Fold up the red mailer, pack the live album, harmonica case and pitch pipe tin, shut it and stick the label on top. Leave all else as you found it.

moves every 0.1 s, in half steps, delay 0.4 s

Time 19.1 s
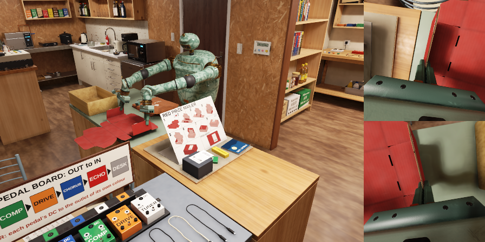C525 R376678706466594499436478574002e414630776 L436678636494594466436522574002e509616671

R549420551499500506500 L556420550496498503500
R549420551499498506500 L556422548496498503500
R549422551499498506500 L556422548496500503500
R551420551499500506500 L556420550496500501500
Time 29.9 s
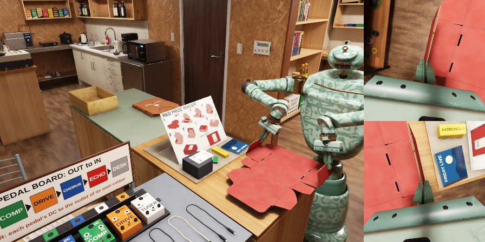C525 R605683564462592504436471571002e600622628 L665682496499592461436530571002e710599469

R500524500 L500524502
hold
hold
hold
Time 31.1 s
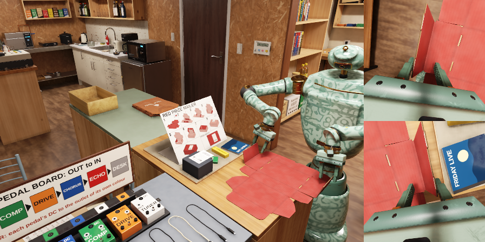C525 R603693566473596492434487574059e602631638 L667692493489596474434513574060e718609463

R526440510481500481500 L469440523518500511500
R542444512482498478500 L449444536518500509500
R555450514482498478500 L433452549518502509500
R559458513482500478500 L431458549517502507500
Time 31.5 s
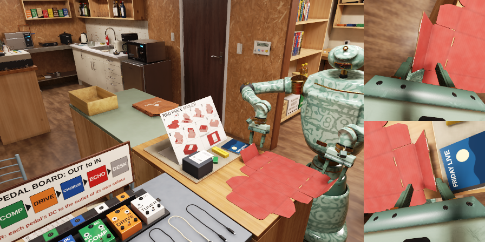C525 R602685568488596474434512574060e604629655 L668684492474596492434488574060e740611457

R540474510490500485500 L455474535511502504500
L484490515505500503500
hold
hold
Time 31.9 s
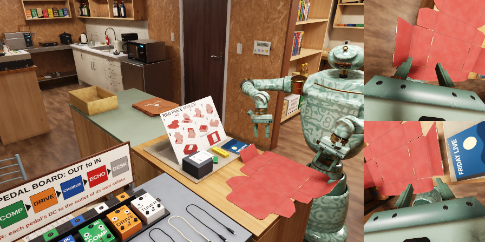C525 R610675571501593463436529571060e607626662 L657675500468595503435476572060e735608458

hold
hold
hold
R502500500 L502500498
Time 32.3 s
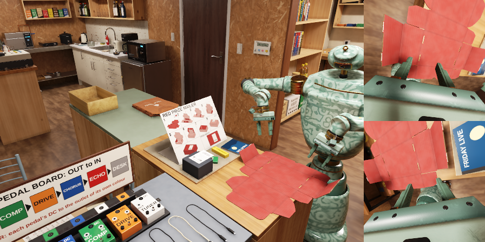C525 R614673571505592460438534570060e608625665 L653672503466594506436472571060e731608459

hold
L500500500
R500500502
hold
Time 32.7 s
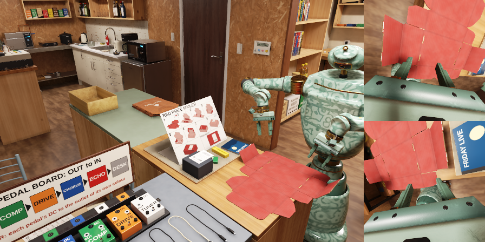C525 R614673571505592460438534570060e608625665 L653673503466594506436472572060e731608459

R514506498495498495460 L481506509502500502460
R537518492487498484460 L449516522507500507460
R551528490482496475460 L422524533512500510460
R557530489479496471480 L413526536514500512480
R561530488477496471500 L416528533512500512500
R563532488478498473500 L428528530510500511500
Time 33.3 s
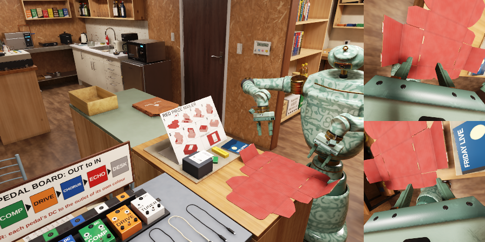C525 R616674571508590458438537569033e609627667 L650674504465594507436471571033e727609460

R567540489476500477500 L449532522507500509500
R573548490475502482500 L472536513
R573556490475506486500 L488538504
R569560487476512492500 L496540503500500502500e495520505
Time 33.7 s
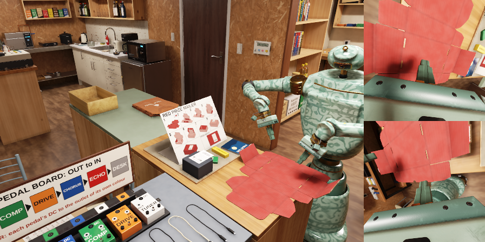C525 R626680569525581447445556561000e611631670 L635679510460590515438461569000e717615463

R558564485480516499500 L500546502
R546566483485518508500 L502548500
R529564481490520512500 L502548500
R513554482492518511500 L502544500
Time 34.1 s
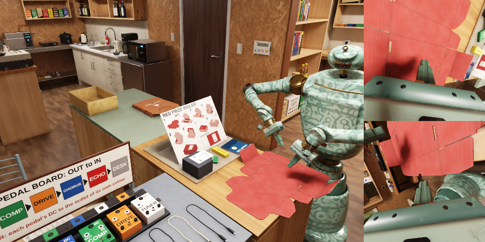C525 R641690566534567434454573551000e615639673 L627686513457588518440457567000e712622466

R501542484495514509500 L502538500
R492530485 L500534500
R490520487 L500524500
hold
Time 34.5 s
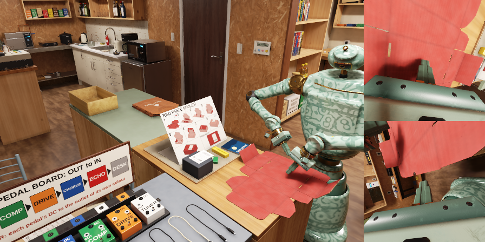C525 R651706562522559423458577547000e624656673 L627697513456588518440456567000e711629467

R496502499
hold
hold
hold
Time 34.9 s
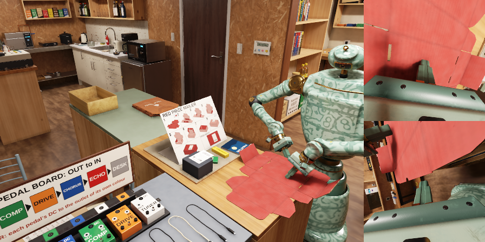C525 R650711559517559421457577548000e626660671 L627702513455588518440456567000e711631468

hold
hold
R500498498
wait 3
R491490493 L502516502
R484478486 L502518502
R483464484
R486456486500500502500
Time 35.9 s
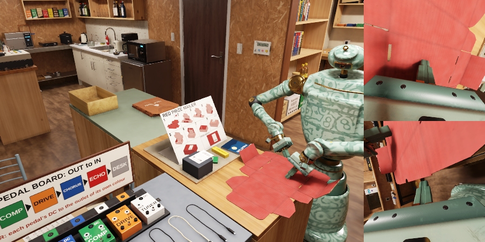C525 R650711559517559421457577548000e626660671 L627702513455588518440456567000e711631467

R479448483501500504500
R470446478503500506500 L502518502
R459446474507500509500
R453452471512502512500
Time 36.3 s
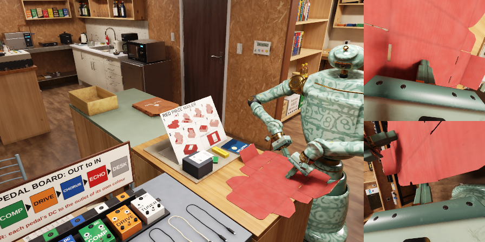C525 R647705557517559421457576548000e623658669 L627702513455587518440456567000e711632467

R452462465514502514500e462478449
R453472461519500515500e462482437
R456484454521498517500e464488425
R460494450523498515500
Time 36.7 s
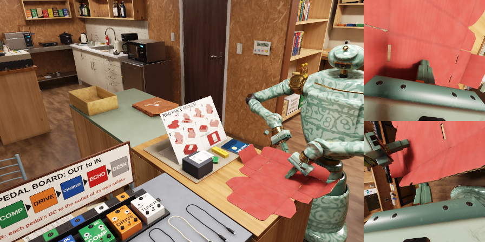C525 R640694553514564425453571552000e617653665 L627702513455587518440455567000e711632468

R462508451522496513500
R463520459522496511500
R471528470515498508500
R478530479511498504500
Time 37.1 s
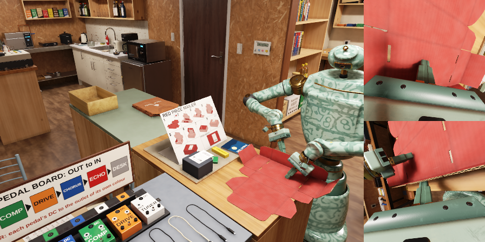C525 R633690546508574433446559560000e611650654 L627702513454587518441455567000e711632467

R484528486
R488528490504500501500
R491526491
hold
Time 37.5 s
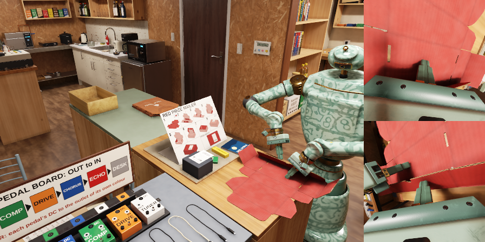C525 R626695538504583444441547566000e607649639 L627702513455587518441455567000e711632467

R493520495
hold
hold
hold
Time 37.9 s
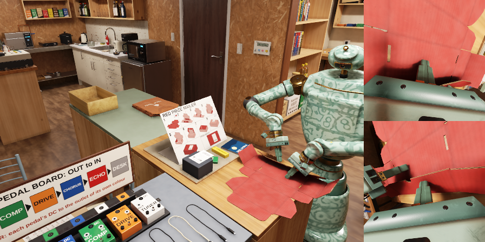C525 R625696537504583445441546566000e607650638 L627702513454587517441455567000e711632467

hold
hold
hold
hold
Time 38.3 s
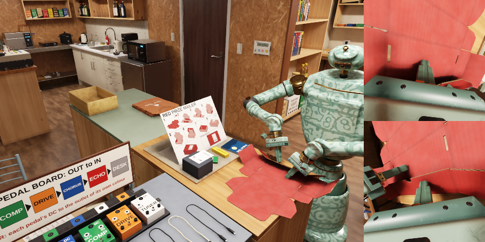C525 R625697537504584445441546566000e607650638 L627702513454587518441455567000e711632467

hold
hold
R495514497
R495516497
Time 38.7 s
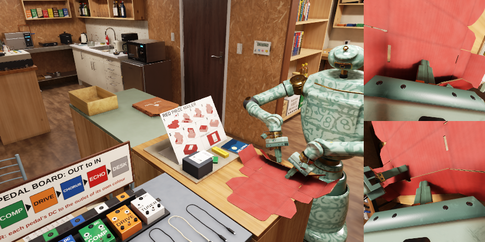C525 R625697537504584445441546566000e607650637 L627702513454587518441455567000e711632467

R495518497
R495518495
R495518497
hold
hold
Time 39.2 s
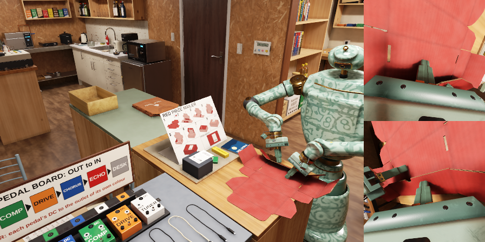C525 R625697537504584445441546566000e607650637 L627702513454587518441455567000e711632467

R495516497
hold
hold
hold
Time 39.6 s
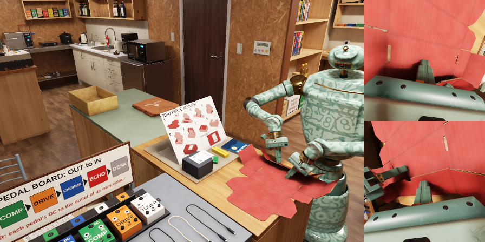C525 R625697537504584445440546566000e608650637 L627702513454587518441455567000e711632467

L504478497501500496535
R498510498 L500440488502500498500
L492426461501496504500
R498506500502500500500 L484436438502494510500e529464481
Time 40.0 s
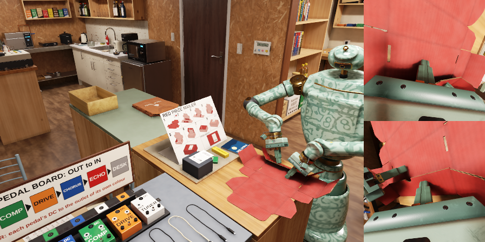C525 R625698537504584445440546566000e608651637 L627702513454587518441455567000e711632467

L478456414502492512500
L474468401502492514500
L473474395502492516500
L473478395503490518500
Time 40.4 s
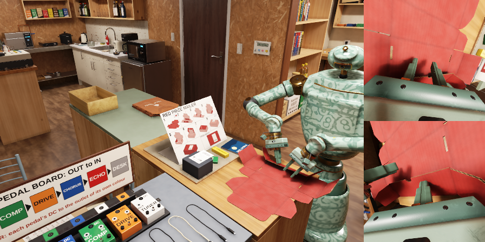C525 R624698537504584446440546566000e608650637 L626691508453586517440454566035e715625464

L472492397501490520500
L472510401501490520500
L471534405501488520500
L472552411501488522500
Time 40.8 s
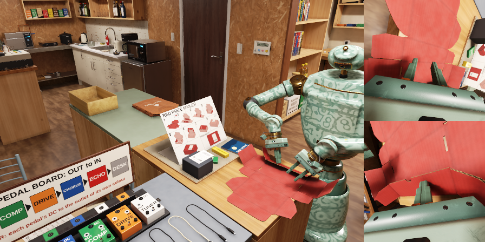C525 R624698536504584446440546566000e608650637 L621684488443581516442447561035e722625461

L473562421501488522500
L477564429501488520500
L482566450502492514500
L489562469501496508500
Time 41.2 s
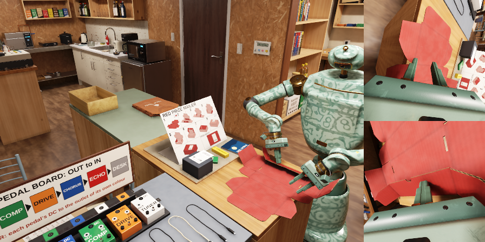C525 R624698536504584446440546566000e608650637 L616686469433573513445439557035e724631461

L494540489
hold
L496504503
hold
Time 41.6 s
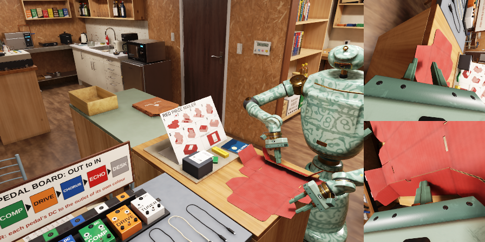C525 R624698536504584446440546566000e608650637 L611700454422562509450430551035e721647467

R500510502
hold
hold
hold
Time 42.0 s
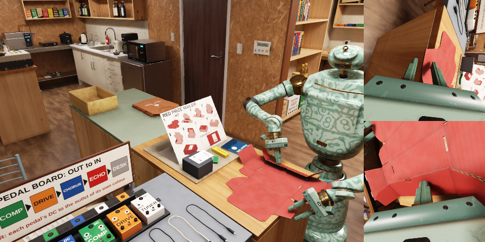C525 R624698536504584446440546566000e608650637 L610704453422562508450430551035e720648468

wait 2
L482498503500498500520
L464498504
L456498505
L462494504498502502500
L479476505499504516500
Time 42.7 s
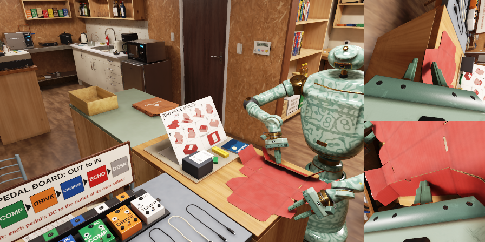C525 R624698536504584446440546566000e608650637 L609704453422562508450430551052e719648469

R500510502 L497458507500504528500
L509448507500506536500
L509442507498508537500
L509444507498508537500
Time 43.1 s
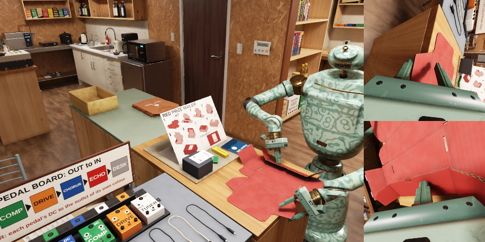C525 R624698536504584445440546566000e608650637 L602702454419558509454428552055e712650473

L511444508500510536500
L514448512499516533500
L515450516497522531500
L517452518494524529500e504518512
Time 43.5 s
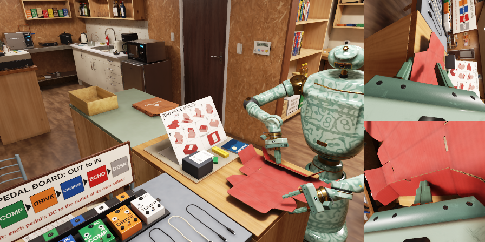C525 R624698536504584445440546566000e608650637 L603691456408536513476420554055e722657472

L519454519494526527500
L519454519494526525500
L518458523492528524500e482508513
L516462526487528518500e480502511
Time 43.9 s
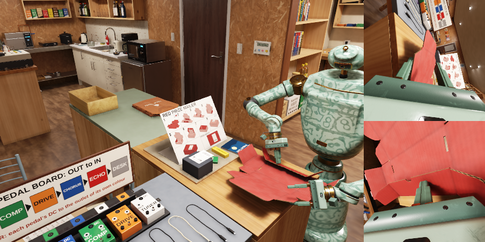C525 R624698536504584445440546566000e608650637 L607681458405516525502418557055e725663475

R502512502 L517466530482530515500e479496507
L517466532480530511500e480486499
L517470534479530509500e480484499
L515470534479530509500e480484499
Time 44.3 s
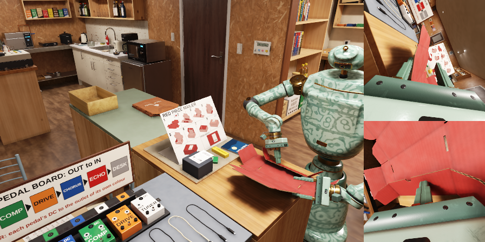C525 R624698536503584445440545566000e608650637 L611673462409503541524423559055e723664477

L518472536477528510500e485486496
L516474540475526508500
L519474544473524506500
L519478546471520507500
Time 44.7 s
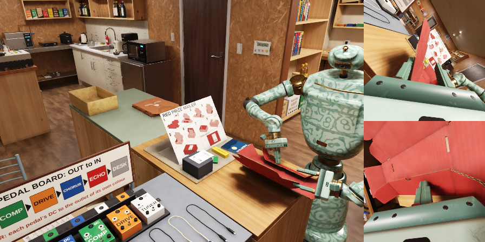C525 R623698536503584445440545566000e608650637 L614666468419504558542435563055e720662477

L517480546469520507500
L518480548468518505500
L518480548466518505500
L520486549466514505500
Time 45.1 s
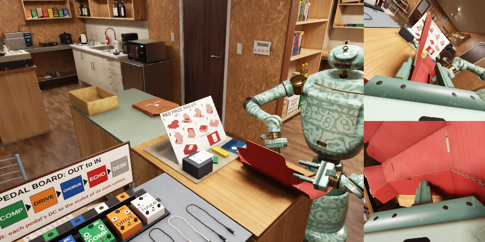C525 R623698536503584445440545566000e608650637 L619660477431513571558452566055e719659475

L518488552466510505500
L519492554466508505500
L517492554464506506500
L516492552464504506500
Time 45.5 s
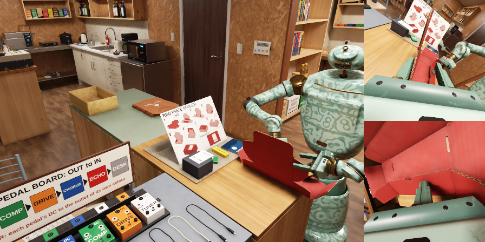C525 R624698536503584446440545566000e608650637 L622657486438527574567469568055e721658473

L516492548466504505500
L511494531478504503500
L504496512
hold
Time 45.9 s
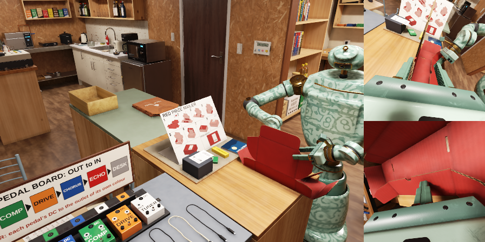C525 R624698536503584446440545566000e608650637 L626655498439545566571492570055e726658471

hold
L500500502
L498500500500500500460
L487500492500502500460
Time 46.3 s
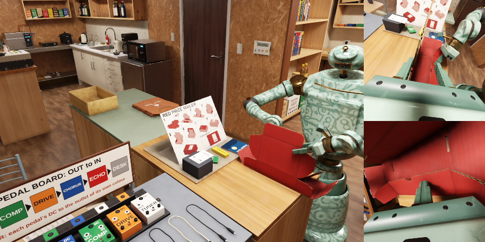C525 R624698536503584446440545566000e608650637 L627654502439550562572500570055e727657470

L475500484500506500460
L470500478500506500483
L472500478500506498500
L482500489502504498500
R505506503 L491502497
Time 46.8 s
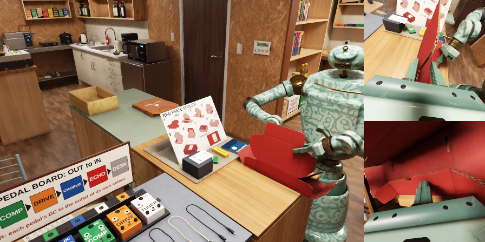C525 R624698536503584446440545566000e608650637 L625654501440550563572500569015e724656471

R513490518499500496500 L498504502
R521472533497500494500 L499506504
R521464545497500494500 L501508504
R518466552499500494500 L501510504
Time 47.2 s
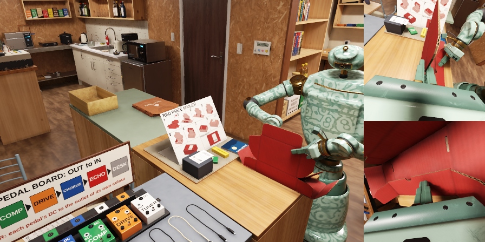C525 R624698536503584446440545566000e608650637 L621654497443550565575500566003e719654472

R514478565505498495500
R510490573511494494500 L500512502
R500498575516494499500
R493498568521494507500
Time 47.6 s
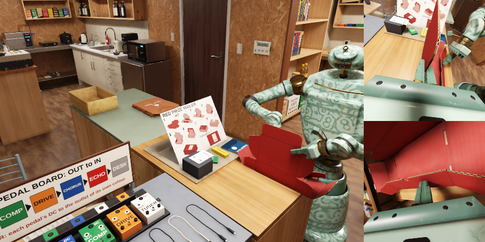C525 R627692543506583444442548565000e607647645 L621654497442550564575501567003e719654472

R485494559527496514500
R478490552529498520500
R475488548530500522500
R477486544528500522500
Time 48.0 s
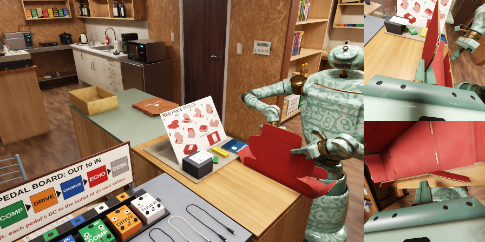C525 R629690556509586450441545567000e608642654 L621654497442550565575501566003e719654472

R484490527519500515500
hold
R498500502
hold
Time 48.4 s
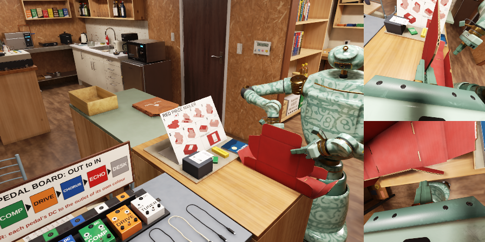C525 R624688569496595469435521573000e605635654 L621654497442550564575501566003e719654472

R500504500
R506526497
R510550498
R512562498
